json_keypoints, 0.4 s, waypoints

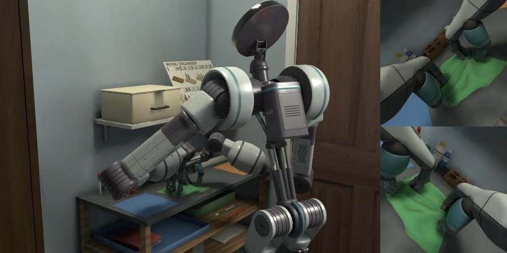R 553 43 20, 1 -1 -100, 84 54 0, 30, tips 22 34 152, 30 86 154, 6 84 154. L 491 173 21, -1 0 -100, -100 -6 1, 36, tips 21 -29 154, 30 -87 155, 6 -84 155. Base. Camera -1296 1068 718, 86 -47 -19, -48 -88 0
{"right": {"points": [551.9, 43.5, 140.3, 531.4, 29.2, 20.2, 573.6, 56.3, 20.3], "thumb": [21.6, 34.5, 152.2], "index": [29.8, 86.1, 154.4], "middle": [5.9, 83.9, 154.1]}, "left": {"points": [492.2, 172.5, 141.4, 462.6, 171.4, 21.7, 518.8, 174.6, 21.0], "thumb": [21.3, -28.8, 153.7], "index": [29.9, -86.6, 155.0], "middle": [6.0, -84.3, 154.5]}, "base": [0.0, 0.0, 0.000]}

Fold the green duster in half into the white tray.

{"right": {"points": [551.1, 42.5, 136.9, 534.8, 30.9, 16.9, 568.6, 52.6, 17.0], "thumb": [21.7, 38.8, 151.7], "index": [29.8, 79.5, 153.5], "middle": [5.9, 81.0, 153.9]}, "left": {"points": [491.8, 172.2, 139.5, 465.5, 171.5, 19.8, 515.3, 174.3, 19.2], "thumb": [21.4, -30.7, 153.6], "index": [30.0, -84.6, 155.0], "middle": [6.0, -76.3, 154.6]}}
